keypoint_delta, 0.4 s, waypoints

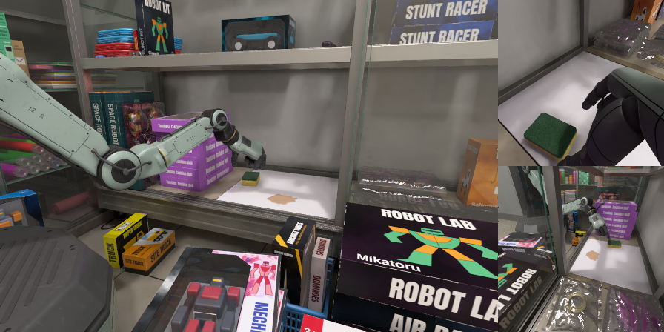R -2 304 1038, -6 83 55, 100 7 -1, 61, tips 20 2 149, 20 111 150, 8 53 90, -13 48 79. Camera 613, 0 29 96, 100 0 0

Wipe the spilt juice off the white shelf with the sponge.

R508517527500496507509496505t500500500i500499501m500500500r500500500
